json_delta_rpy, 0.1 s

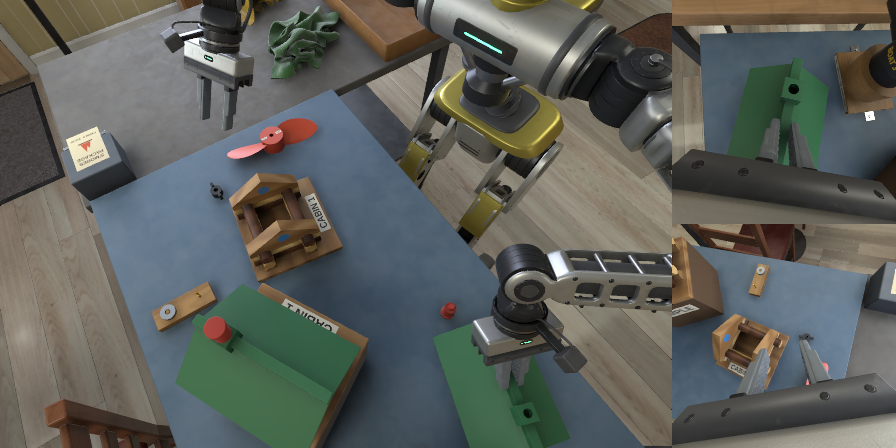R 489 -278 241, 48 13 -87, 26 -97 0, 42. L 437 366 102, 26 42 -87, 85 -52 0, 13. Base. Camera 673 261 771, -31 -37 -88, -72 69 -4

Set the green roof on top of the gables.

{"right": {"position": {"x": 0.0, "y": 0.0, "z": 2.2}}, "left": {"position": {"x": -0.2, "y": -7.9, "z": 13.4}, "rotation": {"roll": 0.0, "pitch": -0.1, "yaw": -6.7}, "grip": 0.00}}
